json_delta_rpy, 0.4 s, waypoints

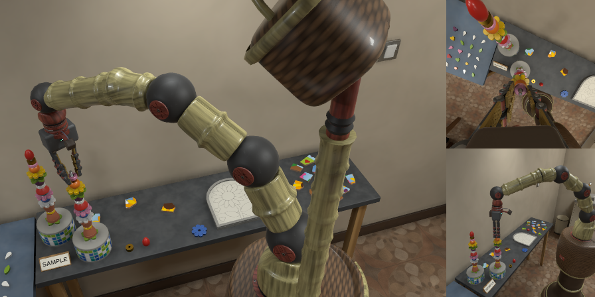R 735 -108 1110, -1 0 -100, -49 -87 1, 29. Base. Camera -21 705 2047, 24 -73 -64, -95 -30 -1

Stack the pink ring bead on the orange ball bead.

{"arm": {"position": {"x": -0.7, "y": 0.3, "z": -7.0}, "rotation": {"roll": -0.3, "pitch": -0.4, "yaw": 0.0}, "grip": 0.33}, "base": {"forward": 0.2, "left": 0.1, "turn_left": 0.0}}
